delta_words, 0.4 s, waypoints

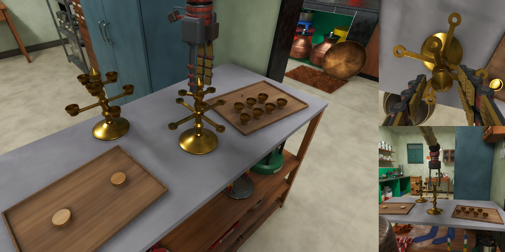R 21 313 592, 0 100 1, 54 0 84, 48. Camera 1348, -1 63 78, 100 2 0

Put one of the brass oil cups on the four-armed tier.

R right 35 up 44 away 25 tipaway 6 cw 5 tipleft 6
